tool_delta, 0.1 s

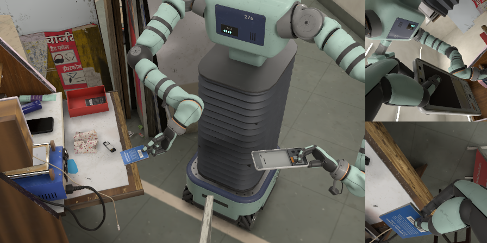R -131 950 913, -87 8 -48, 12 99 -4, 0, tips 12 35 104, 14 46 105, 6 38 52. L 333 904 834, -98 -8 -19, 14 37 -92, 0, tips 37 -50 93, 17 -32 101, 4 -25 95. Camera 1034, -1 67 74, 100 1 0

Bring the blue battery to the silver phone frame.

R514477492502477504500t502520491i504481491m500500500 L500500500t486474477i497524480m500500500
